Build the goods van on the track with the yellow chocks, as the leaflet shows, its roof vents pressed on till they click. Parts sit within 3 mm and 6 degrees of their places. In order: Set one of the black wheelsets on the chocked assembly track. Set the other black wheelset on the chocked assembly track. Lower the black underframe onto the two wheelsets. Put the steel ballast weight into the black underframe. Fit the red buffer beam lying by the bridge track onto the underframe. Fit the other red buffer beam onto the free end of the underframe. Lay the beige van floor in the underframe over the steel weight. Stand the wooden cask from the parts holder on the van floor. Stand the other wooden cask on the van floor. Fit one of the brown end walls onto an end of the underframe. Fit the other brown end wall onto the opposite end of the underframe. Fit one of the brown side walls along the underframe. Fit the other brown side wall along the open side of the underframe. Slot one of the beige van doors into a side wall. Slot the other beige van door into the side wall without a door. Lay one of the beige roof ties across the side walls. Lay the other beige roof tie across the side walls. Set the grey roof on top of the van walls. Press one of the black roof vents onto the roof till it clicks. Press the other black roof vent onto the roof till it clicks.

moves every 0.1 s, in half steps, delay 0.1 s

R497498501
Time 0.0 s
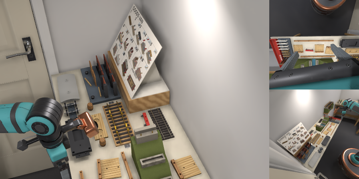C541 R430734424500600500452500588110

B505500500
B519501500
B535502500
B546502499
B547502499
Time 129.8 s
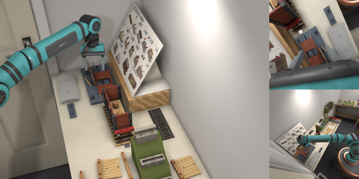C541 R440776601504598479401501485074

R511532490491402496500
R514532490493402496500
R514532490494402494500
R516532494495402492500
R517530496497402491500
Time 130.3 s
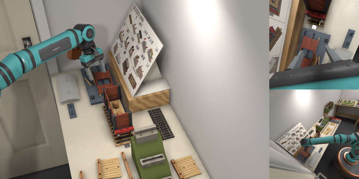C541 R444785600524596484441501419074

R517530499497406491500
R518528497498412492500
R516526498500424493500
R513526499500436493500
R510534499500452496500
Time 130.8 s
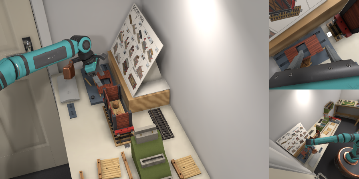C541 R448792600535594502505501400074

R507542500500464496500
R503532499501480498500
R499514497
hold
R499496497500500500500
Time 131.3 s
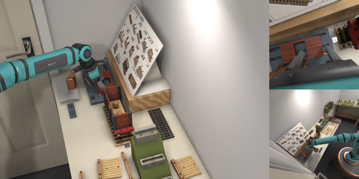C541 R449798600536593508521501402074

hold
R498498499
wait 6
R499498497
R499504497
R499508497
R498510499500498500500
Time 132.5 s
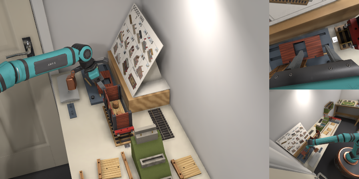C541 R449799600536593508521501402074

R498508499
R498508499
R499508497
R501510498
R499508497
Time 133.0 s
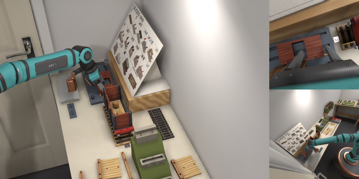C541 R449802600536593509522501402074

R499508497
R499508497
R499508497
R498510499
R498508499
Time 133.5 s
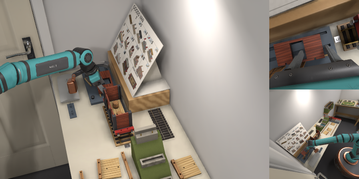C541 R449805600536593509522501402074

R498510499
R499510497
R499508497
hold
hold
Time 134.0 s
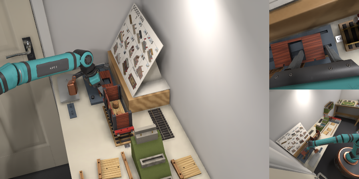C541 R449807600536593509522501402074

hold
hold
R499496497500500500480
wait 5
R499498497500500500490
hold
hold
R499472497
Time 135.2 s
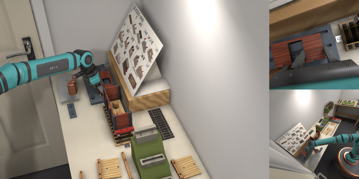C541 R449807600535593508522501402061

R499444497
R498406499
R499384497
R496366495502502501500
R493358488500506504500
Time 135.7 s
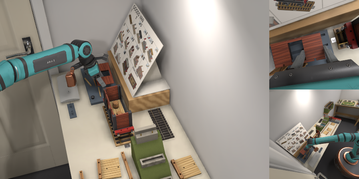C541 R448787600535593508522501402061

R482358472500516512500
R470368454498528522500
R451392428499544535500
R438420412499556542500
R436452411502556544500
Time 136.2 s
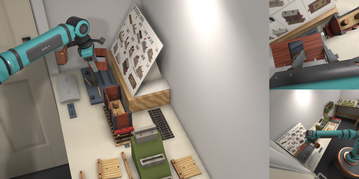C541 R440760589517598501496502400061

R439476421505552541500
R443494423509552541500
R439498418514560545500
R438498408524568548500
R439496403531574551500
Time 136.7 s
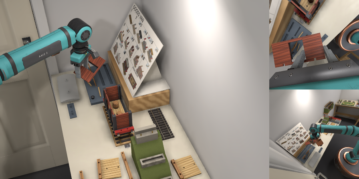C541 R426758571485598509452501412061

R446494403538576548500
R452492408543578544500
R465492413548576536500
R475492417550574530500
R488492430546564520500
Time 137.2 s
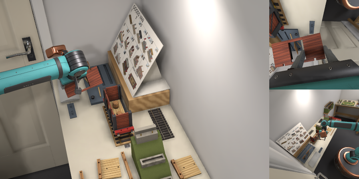C541 R417756550473578556410500456061

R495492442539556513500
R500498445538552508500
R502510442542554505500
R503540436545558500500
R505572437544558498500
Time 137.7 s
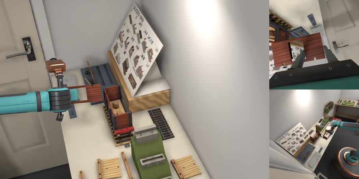C541 R417758536500552585400500500061

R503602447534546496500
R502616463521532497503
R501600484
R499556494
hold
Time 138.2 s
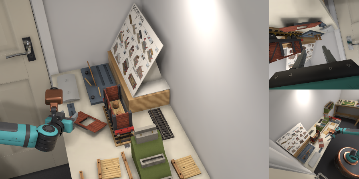C541 R418780529521536591403499523055

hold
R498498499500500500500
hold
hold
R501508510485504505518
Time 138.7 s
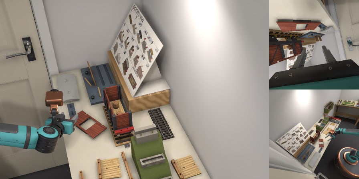C541 R418780528521537591403499523055

R505518522469510508500
R508524529459514512500
R506524528457516511500
R505522525458516513500
R504522527458514513500
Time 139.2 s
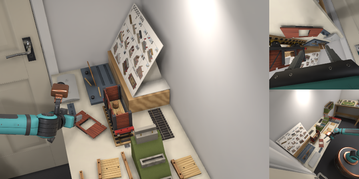C541 R419785534525563574406499533073

R504522527460514515500
R503522525460514515500
R500522526460516517500
R500520526459516519500
R499522528461516520500
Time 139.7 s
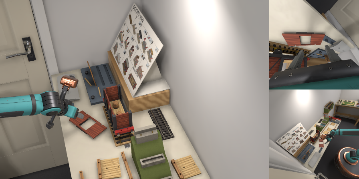C541 R420791541522586547410499544073

R498520525461514520500
R497520524463514521500
R497518524462514523500
R498518525462514523500
R501516524463514524500
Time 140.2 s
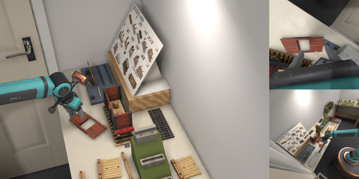C541 R420796546510598516416500554073

R504516524465514525500
R505516522465514525500
R508516522464514527500
R510514521465514528500
R515512521465514528500
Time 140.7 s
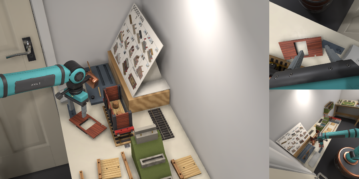C541 R422800552490599487423500563073

R516512520468514527500
R511508512478510519500
hold
hold
hold
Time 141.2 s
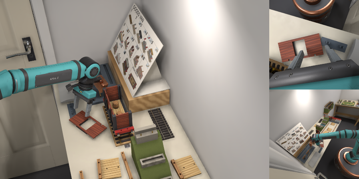C541 R424802555476594474427500568073

hold
hold
hold
hold
R498498499
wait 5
R499500497
R501504498
R501510498
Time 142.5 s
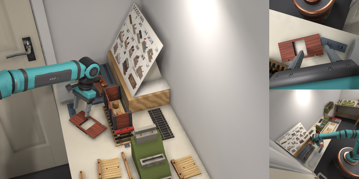C541 R424803555476594474427500568073

R501512498
R499510497
R499510497
R499510497
R501512498
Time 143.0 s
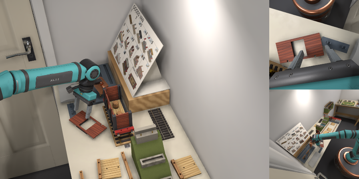C541 R424806555476594474427500568073

R501510498
R498510499
R498510499
R498512499
R499512497
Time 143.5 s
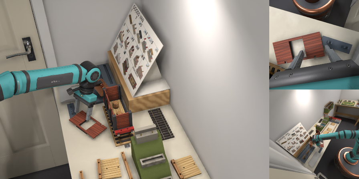C541 R424809555476594474427500568073

R499512497
R499508497
hold
hold
hold
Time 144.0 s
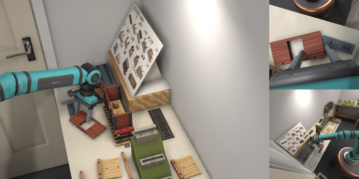C541 R424811555476594474427500568073

hold
R498498499500500500482
hold
hold
hold
hold
R498498499500500500490
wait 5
R499492497
R499488497
R499480497
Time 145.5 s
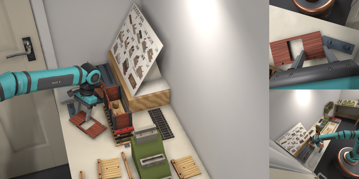C541 R424810555476594474427500568061

R498478499501500498500
R498476499506498494500
R497476498512496489500
R496478495517494485500
R494480494521494482500
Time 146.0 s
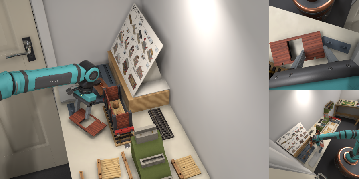C541 R424806555480596478426500567061

R494484494521492482500
R493484493522490481500
R493484493522488481500
R492482490525488480500
R490482489527488480500
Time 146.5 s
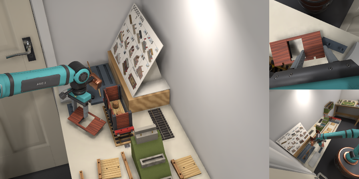C541 R423803553495600494421500561061

R490482486528486478500
R488482485530484479500
R488482482532482480500
R488482482534482481500
R487482480535482479500
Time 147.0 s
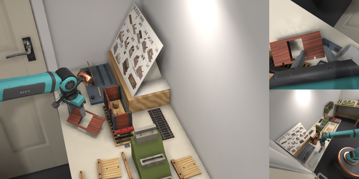C541 R421799551511598518414500551061

R488484478536482481500
R487484475538482482500
R488486474537482483500
R488488474537484483500
R490490475536484485500
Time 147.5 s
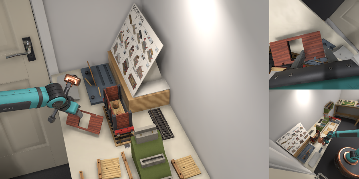C541 R418796545519586547407500538061

R490492475536486488500
R492492476535488489500
R494494477534490488500
R494494480533492490500
R495496482530496491500
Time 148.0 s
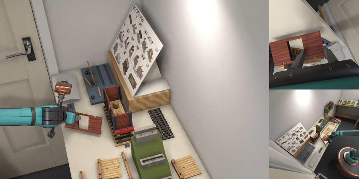C541 R416795540521567571404500528061

R495496485530498491500
R493498486527500491500
R495498485527500491500
R495500485526500493500
R496500488526500493500
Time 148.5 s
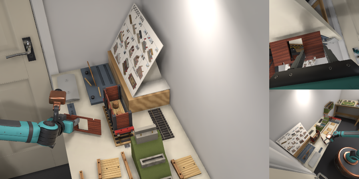C541 R415795536524547585404500527061

R495500490523500494500
R495500492
hold
hold
hold
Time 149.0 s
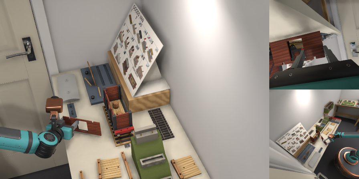C541 R415795535525536590404500527061

hold
R498498499501500498500
R497500501
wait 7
R498502499
R497506501
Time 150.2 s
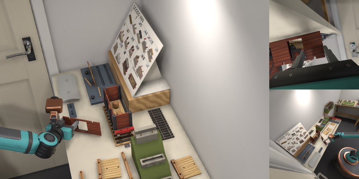C541 R415795535526535590404500527061

R497508501
R498506499
R498506499
hold
hold
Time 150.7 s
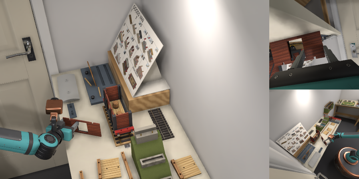C541 R415797535526535590404500527061

R498498499
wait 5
R500498500500500500515
hold
hold
hold
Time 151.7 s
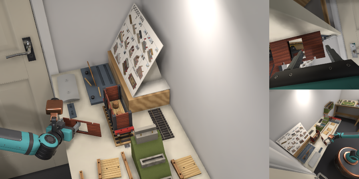C541 R415797535526535590404500527076

R496498495
R493496481
R488496466
R487494458
R486496463
R491498477
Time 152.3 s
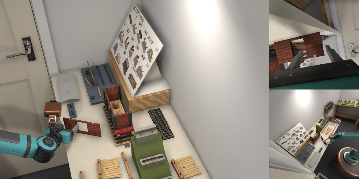C541 R413797529526535590404500527076

hold
hold
hold
R496478495492488502460
R494460491482476505460
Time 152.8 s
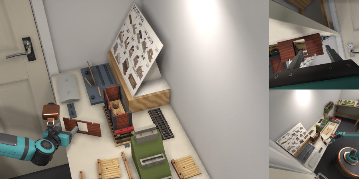C541 R412797527525535590404500527076

R495450490471462505460
R495456492465456503468
R499462494460448500500
R500466496456442498500
R505470496452436493500
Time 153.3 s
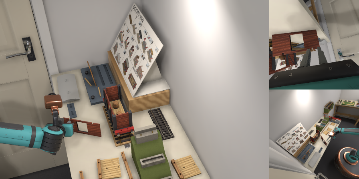C541 R412788526496558582400501495023

R511474498450434489500
R516480501450432482500
R522486502450430478500
R526490505455430471500
R530490505458432468500
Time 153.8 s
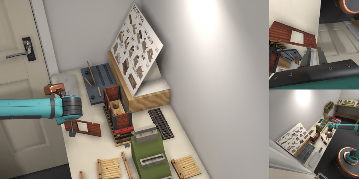C541 R416783525472586543417501445023

R531494508465434466500
R534498510469438463500
R535502513475442465500
R535502513479448465500
R529506514486456470500
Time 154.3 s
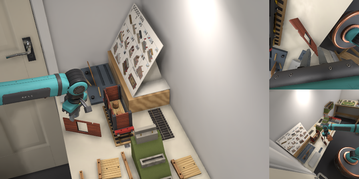C541 R424783528486599508454500411023

R525506513490466475500
R513504509496480483500
R505502503498492492500
hold
R498498499
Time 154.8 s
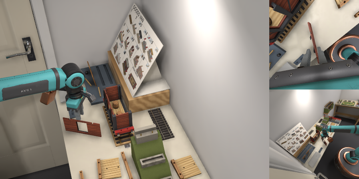C541 R428784530500600500473500404023

hold
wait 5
R499514497
R499530497
R499544497
R498544499
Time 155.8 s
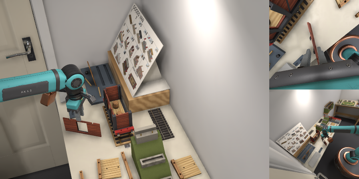C541 R428788530500600500473500404023

R498540499
R498530499
R498516499
hold
hold
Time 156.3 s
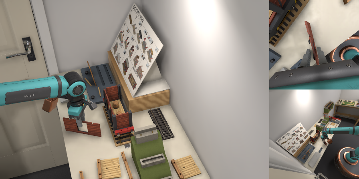C541 R428796530500600500473500404023

R498498499500500500477
hold
hold
hold
hold
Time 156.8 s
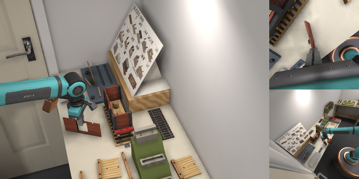C541 R428796530500600500473500404004

hold
R498474499
R498448499
R498412499
R500390500
R503374502500502500500
R509368504500506500500
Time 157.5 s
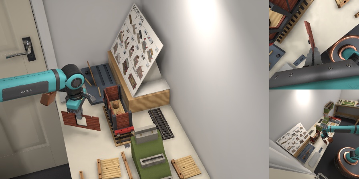C541 R428780530500600500473500404004

R528370508500516500500
R547378516500528500500
R575398524500544500500
R594418532500556500500
R614446538500566500500
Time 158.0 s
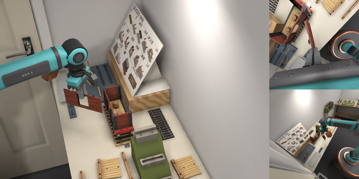C541 R438753533500600500454500411004

R622468540500572500500
R628486542498576499500
R626496541499576497500
R617510540499570497500
R600524533501560498500
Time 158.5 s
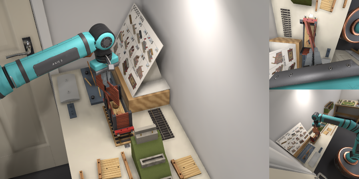C541 R466747543499600500413499451004

R565536521501538498500
R530540510501518498500
R504528500
hold
hold
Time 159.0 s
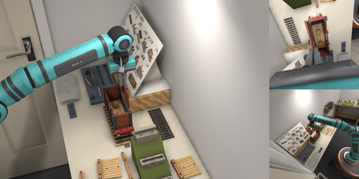C541 R477754546500600500404500472004

R500498500
hold
hold
hold
R498496499
hold
hold
R498496499
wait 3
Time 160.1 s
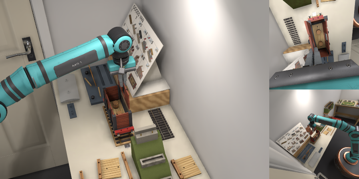C541 R477754546500600500404500472004

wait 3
R497500498
R497504498
R497508498
R497508498
R497510498
R497510498
